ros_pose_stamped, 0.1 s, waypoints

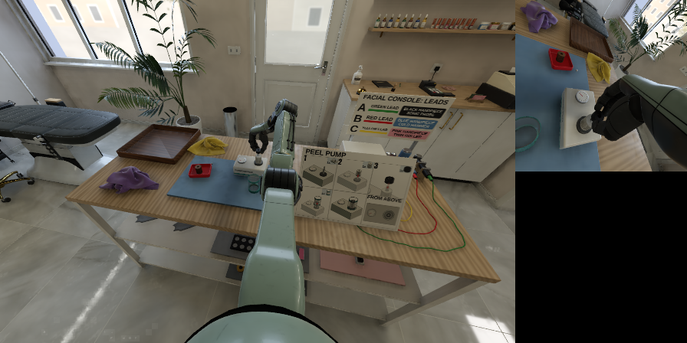R 875 30 164, 0 0 -100, 67 74 1, 20, tips 20 38 148, 31 77 150, 8 76 149, -14 52 68. Camera 114 4 691, 75 3 -66, 4 -100 0
pose: {position: {x: 0.8748, y: 0.0300, z: 0.1636}, orientation: {x: 0.358, y: 0.934, z: 0.003, w: 0.000}}
gripper: {position: 0.0196}
thumb: {thumb_x: 0.0200, thumb_y: 0.0377, thumb_z: 0.1478}
index: {index_x: 0.0311, index_y: 0.0772, index_z: 0.1495}
middle: {middle_x: 0.0083, middle_y: 0.0757, middle_z: 0.1492}
ring: {ring_x: -0.0136, ring_y: 0.0517, ring_z: 0.0676}

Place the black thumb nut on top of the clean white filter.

pose: {position: {x: 0.8749, y: 0.0299, z: 0.1487}, orientation: {x: 0.358, y: 0.934, z: 0.003, w: 0.000}}
gripper: {position: 0.0041}
thumb: {thumb_x: 0.0212, thumb_y: 0.0454, thumb_z: 0.1457}
index: {index_x: 0.0300, index_y: 0.0714, index_z: 0.1479}
middle: {middle_x: 0.0084, middle_y: 0.0734, middle_z: 0.1483}
ring: {ring_x: -0.0136, ring_y: 0.0518, ring_z: 0.0677}
